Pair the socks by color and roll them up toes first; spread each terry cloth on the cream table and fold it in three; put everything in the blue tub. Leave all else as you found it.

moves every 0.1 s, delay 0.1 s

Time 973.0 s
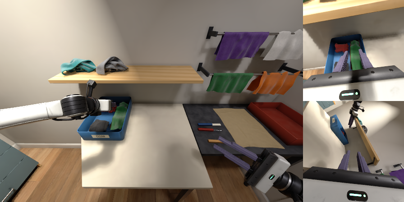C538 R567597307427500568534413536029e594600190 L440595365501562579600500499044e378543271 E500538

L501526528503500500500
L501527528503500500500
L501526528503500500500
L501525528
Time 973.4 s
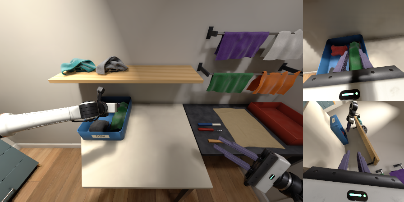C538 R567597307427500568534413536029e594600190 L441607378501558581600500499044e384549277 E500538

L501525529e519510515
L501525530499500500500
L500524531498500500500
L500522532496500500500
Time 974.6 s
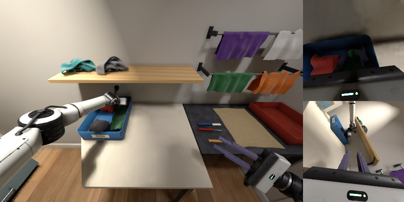C538 R567597307427500568534413536029e594600190 L442633412500572569600500500044e423559297 E500538

hold
hold
L500502500
L500505500
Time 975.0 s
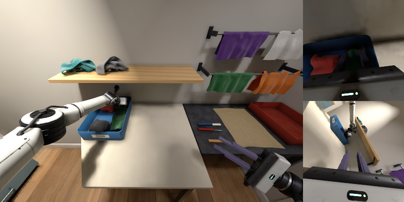C538 R567597307427500568534413536029e594600190 L442633412500572569600500500044e423559297 E500538

L500507500
L501506500
L501506500
L500507500
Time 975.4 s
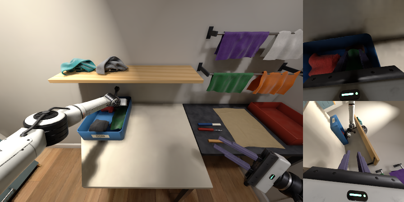C538 R567597307427500568534413536029e594600190 L442635412500572570600500500044e425560297 E500538

hold
hold
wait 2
L500505499500500500522
hold
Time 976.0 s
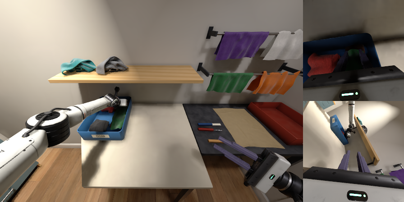C538 R567597307427499568534413536029e594600190 L442635413500572570600500500044e426561297 E500538

L500506499
hold
L501507499
hold
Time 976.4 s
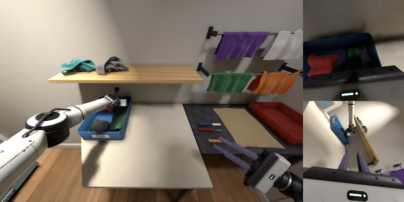C538 R567597307427499568534413536029e594600190 L441636413500571570600500500063e425561297 E500538

L501506499
L501507499
hold
L501507498
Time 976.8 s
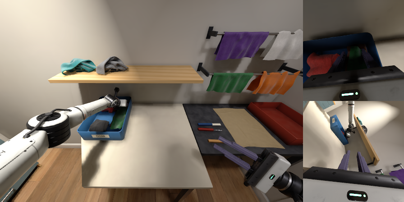C538 R567597308427499568534413536029e594600190 L441636413500571570600499500066e426562297 E500538

hold
L501508499
hold
hold
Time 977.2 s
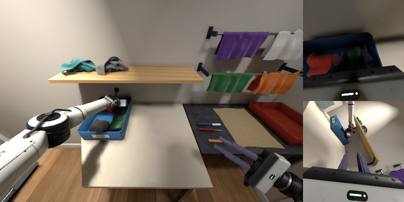C538 R567597308427499568534413536029e594600190 L441636413501571571600499500066e426562297 E500538

hold
L502499496501501501500
L503491492503501502500
L502485484506501502500
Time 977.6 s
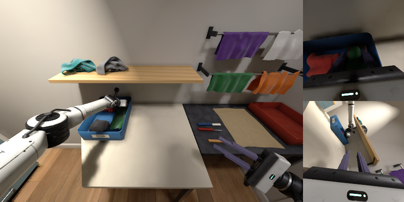C538 R567597307427499568534413536029e594600190 L442635412501570571600499499066e423561297 E500538

L500481476508500501500
L499482469508500500500
L500483466507500499500
L500482467506501499500
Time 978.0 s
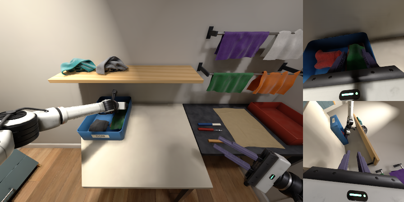C538 R567597307427499568534413536029e594600190 L442628402500562578600501499066e405556292 E500538

L500479469504501500500
L500478470502500500500
L499476472e479487486
L498475473e481484487
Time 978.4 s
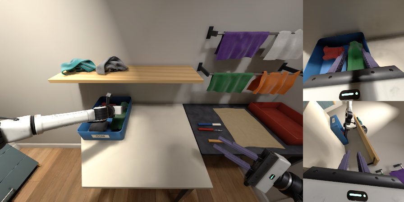C538 R567597307427499568534413536029e594600190 L442620388501557582600501498066e392554283 E500538

L498475473
L498476472498500500500
L498476472496500500500
L498475472495500501500
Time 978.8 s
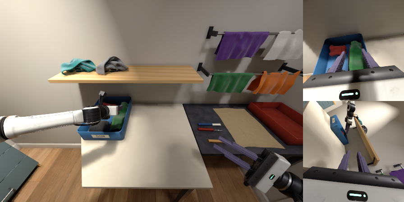C538 R567597307427499568534413536029e594600190 L441609376501557582600500498066e383548277 E500538

L498475472494500501500
L498475473494500500500e489481488
L497474474495500500500
L497474475495500500500
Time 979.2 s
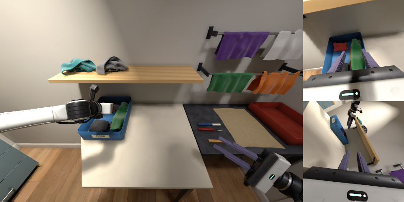C538 R567597307427499568534413536029e594600190 L440597363501563578600501498066e378541271 E500538

L498473477494500500500
L498471480495500500500
L498469482496500501500
L497468484497500501500
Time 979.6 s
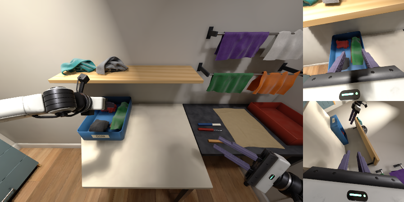C538 R567597307427499568534413536029e594600190 L439585353501568573600500498066e374535265 E500538

L498468485497500500500e497484492
L498474489497500500500
L499481493498500500500
L500490497
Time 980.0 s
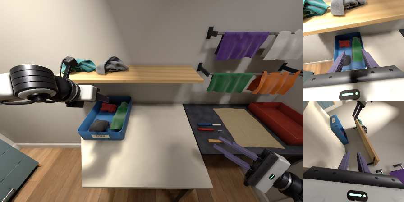C538 R567597307427499568534413536029e594600190 L438572347501571570600501498066e373529262 E500538

L500497499
hold
hold
L499495501500502503460
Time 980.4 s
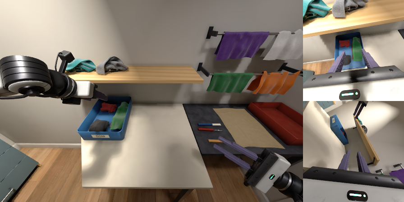C538 R567597307427500568534413536029e594600190 L438569346501572570600501498066e373528262 E500538

L499489501499504506460
L499484503498507509460
L497480505498509511460
L497479507499510512464
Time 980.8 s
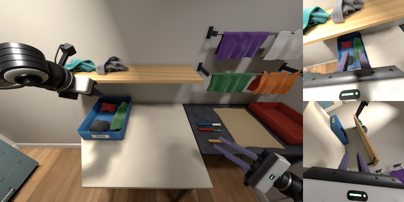C538 R567597307427500568534413536029e594600190 L437564347498573568599511490027e374526263 E500538

L496479508499510513500
L496481509498509513500
L497482511498509512500
L497484512499510512500
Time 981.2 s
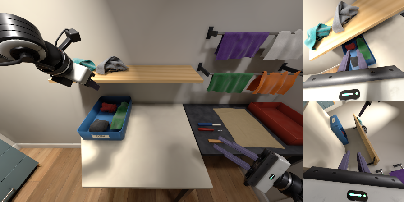C538 R567597307427500568534413536029e594600190 L436555350494574567592529475026e377521266 E500538

L496485513499510512500
L495487514499509513500e508489506
L495489515499509513500
L496491515499510513500
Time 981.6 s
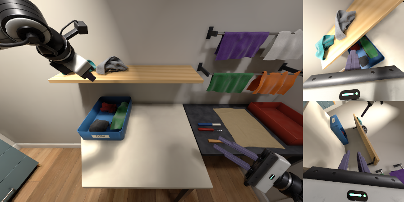C538 R567597307427500568534413536029e594600190 L434549356490574567580546461000e380517269 E500538

L495493516499510512500
L495494518499509512500
L495496519499509513500
L495497522498510513500
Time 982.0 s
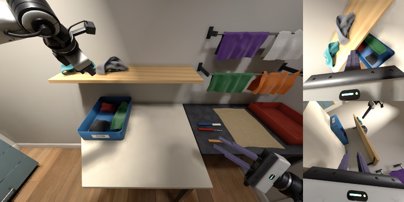C538 R567597307427500568534413536029e594600190 L432546364486573567564558450000e384514273 E500538

L495497525498510512500
L495497527499510512500
L494497529499510513500
L494498530499510513500
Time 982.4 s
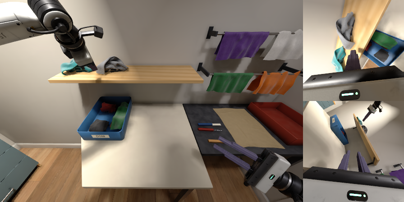C538 R567597307427500568534413536029e594600190 L430544375482572567543567439000e390513277 E500538

L494499530499509512500
L494502530500507509500
L494506528500505507500
L495512522500503504500
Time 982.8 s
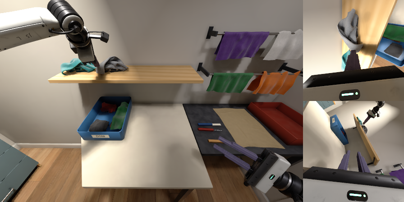C538 R567597307427500568534413536029e594600190 L427545388479570568524571434000e397513283 E500538

L497514516
L498509509
hold
hold
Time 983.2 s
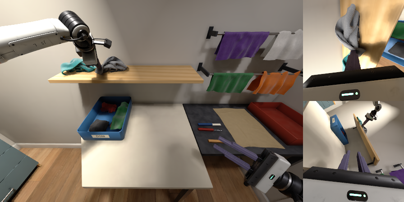C538 R567597307427500568534413536029e594600190 L426549394478570568521572433000e400516286 E500538

hold
hold
L501501499
L501503499e499498498
L500506498
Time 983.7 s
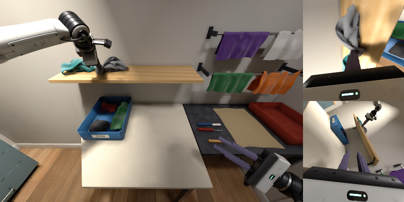C538 R567597307427500568534413536029e594600190 L426549394478570569521572434000e400516286 E500538

L500507497
L501509496
L501508495
L501508495
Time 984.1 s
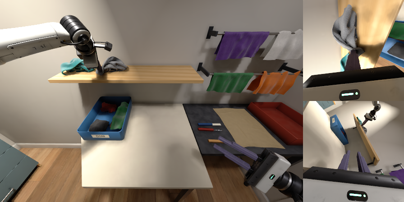C538 R567597307427500568534413536029e594600190 L426552393478569569521572434000e399516285 E500538

L501507495
L501506496
L500504497
L500503498
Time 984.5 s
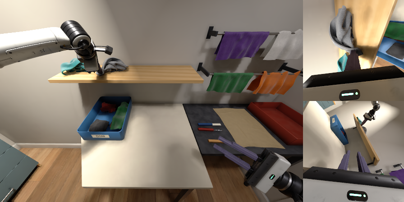C538 R567597307427500568534413536029e594600190 L427555391478569569521572434000e397517285 E500538

hold
hold
hold
hold
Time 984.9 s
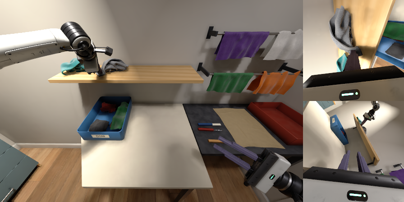C538 R567597307427500568534413536029e594600190 L427555390478569569521572434000e396517284 E500538

L500501500
L500502500
L499503500
L499504500
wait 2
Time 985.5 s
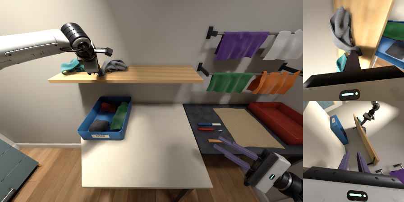C538 R567597307427499568534413536029e594600190 L427556390478569569521572434000e396517284 E500538

hold
L500503499
L500504496
L501504492
L502504488
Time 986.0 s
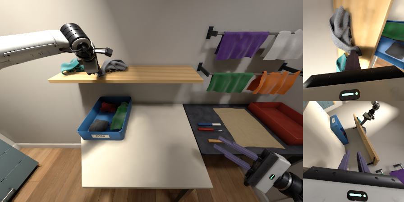C538 R567597307427500568534413536029e594600190 L427556389478569569521573434000e395517284 E500538

L502504487
L502504486
L502504486
L501504486
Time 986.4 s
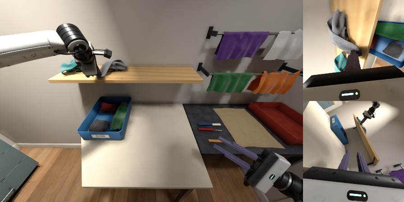C538 R567597307427499568534413536029e594600190 L428556384478569569521573435000e393517282 E500538

L501504487498500500500
L501505490
L501505494
hold
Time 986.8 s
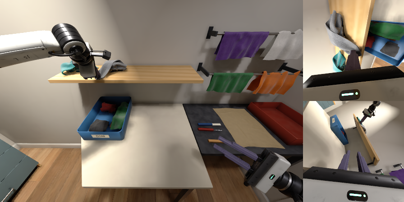C538 R567597307427499568534413536029e594600190 L428556379478569569521573434000e390517280 E500538

L500505498
hold
hold
hold
L500501500
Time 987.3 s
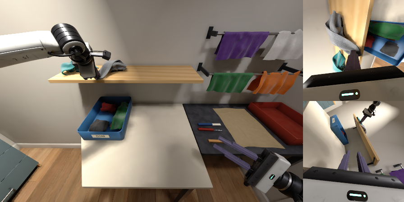C538 R567597307427499568534413536029e594600190 L428556379478569569521572434000e390517279 E500538

L500497500
L500492501
L501489502499501500500
L501490504
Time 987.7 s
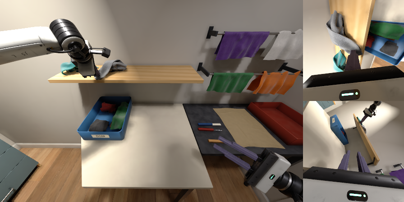C538 R567597307427500568534413536029e594600190 L428554379479570568521572433000e391516279 E500538

L499494506
L499497510
L500499512
L500499512
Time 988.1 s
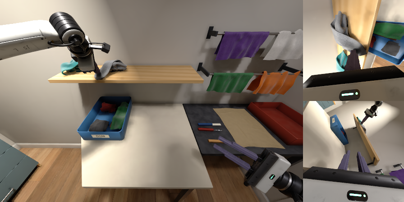C538 R567597307427500568534413536029e594600190 L428551382479570568520571433000e393515281 E500538

L499499510
hold
hold
L500500500
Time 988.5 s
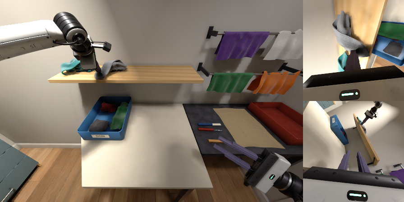C538 R567597307427500568534413536029e594600190 L428551385479570568520571433000e395515283 E500538

hold
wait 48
L500504500
L500509499501499500500
L500511499
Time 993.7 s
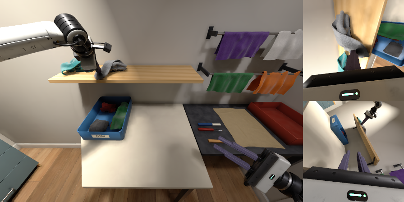C538 R567597307427500568534413536029e594600190 L428552385479570568520571433000e395515283 E500538

L500509499
L500506499
hold
hold
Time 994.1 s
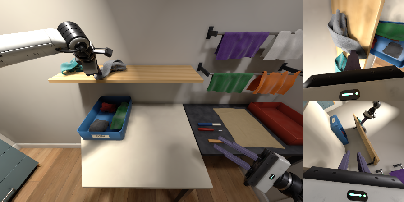C538 R567597307427500568534413536029e594600190 L428555385478570568521572434000e394517283 E500538

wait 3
L500502500
hold
L500503500
L500504500
hold
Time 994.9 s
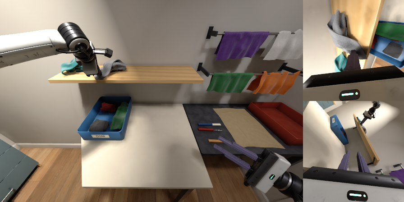C538 R567597307427500568534413536029e594600190 L428556385478569569521572434000e394517283 E500538

hold
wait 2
L500504497
L501504494
L501504491
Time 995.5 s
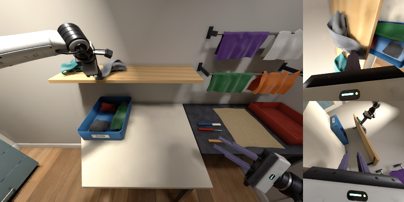C538 R567597307427500568534413536029e594600190 L428556384478569569521572434000e393517282 E500538

L500504489499500499500
L500504488
L500505488
L500505490
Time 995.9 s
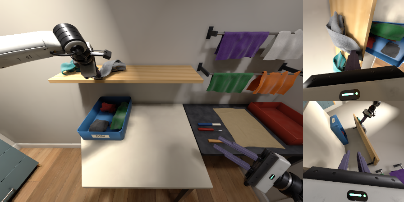C538 R567597307427499568534413536029e594600190 L429556380479569569521573435000e391517280 E500538

L500505493
hold
hold
hold
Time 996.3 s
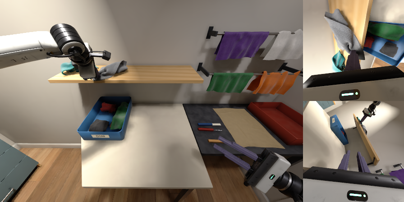C538 R567597307427499568534413536029e594600190 L429556378479569570521573435000e389517279 E500538

hold
hold
hold
hold
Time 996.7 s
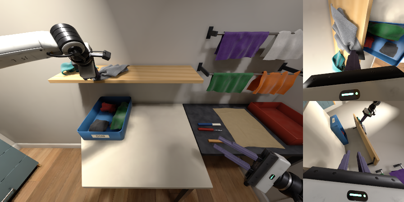C538 R567597307427499568534413536029e594600190 L429556378479569569521573435000e389517279 E500538

hold
hold
hold
hold
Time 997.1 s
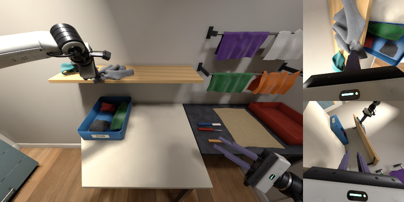C538 R567597307427499568534413536029e594600190 L429556378479569569521573435000e389517279 E500538

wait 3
L499504499
L499497498498500500500
L499490497
L500486495501501501500
L500487492504503501500
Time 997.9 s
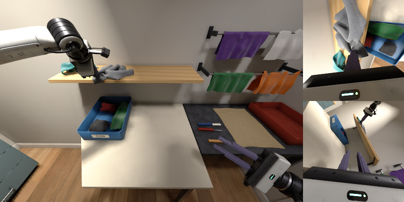C538 R567597307427500568534413536029e594600190 L429553377479570569521572434000e390516279 E500538

L499493489507506501500
L497498487511508502500
L496502484512508502500
L496503482512508502500
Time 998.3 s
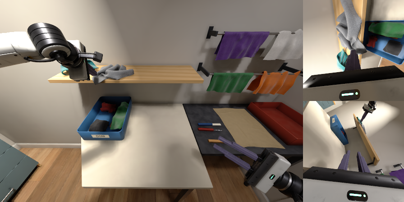C538 R567597307427500568534413536029e594600190 L428550371484559579513580442000e383518272 E500538

L497505482513509502500
L497507482512509502500
L497508485509507502500
L498507489507505501500
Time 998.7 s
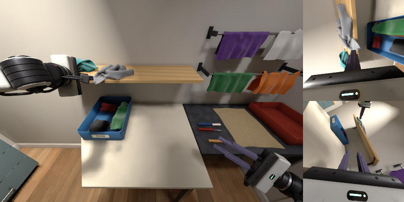C538 R567597307427500568534413536029e594600190 L427553363493543590504590457000e372527259 E500538

hold
L500502499
L500500500
hold
hold
